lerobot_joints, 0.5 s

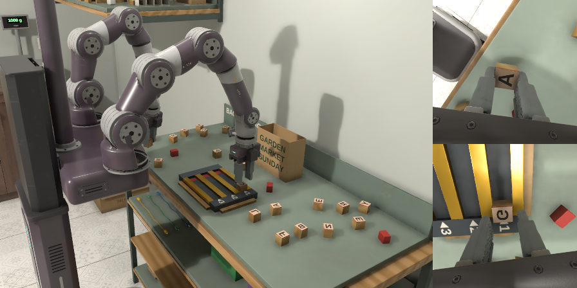R joints 2 33 22 98 0 27 81, 453 -203 888, 0 0 -100, 99 11 0, 36. L joints 7 8 46 113 -32 17 -40, 310 256 885, -6 15 -99, 90 44 1, 29. Torso joints 719. Base. Camera -264 -1144 1526, 50 77 -40, 84 -53 2
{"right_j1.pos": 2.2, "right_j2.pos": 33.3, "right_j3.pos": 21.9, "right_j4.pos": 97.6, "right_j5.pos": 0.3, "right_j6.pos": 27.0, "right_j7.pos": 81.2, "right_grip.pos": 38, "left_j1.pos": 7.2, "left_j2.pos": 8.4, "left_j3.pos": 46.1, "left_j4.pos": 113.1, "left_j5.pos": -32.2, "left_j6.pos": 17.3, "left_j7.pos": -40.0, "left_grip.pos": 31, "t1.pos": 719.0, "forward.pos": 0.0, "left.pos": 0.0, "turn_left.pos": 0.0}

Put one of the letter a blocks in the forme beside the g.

{"right_j1.pos": 12.4, "right_j2.pos": 36.2, "right_j3.pos": 18.4, "right_j4.pos": 91.1, "right_j5.pos": -0.3, "right_j6.pos": 34.7, "right_j7.pos": 24.2, "right_grip.pos": 59, "left_j1.pos": -11.6, "left_j2.pos": 9.7, "left_j3.pos": 39.1, "left_j4.pos": 108.2, "left_j5.pos": -6.1, "left_j6.pos": 26.8, "left_j7.pos": -4.9, "left_grip.pos": 0, "t1.pos": 719.0, "forward.pos": 0.0, "left.pos": -0.1, "turn_left.pos": 0.0}
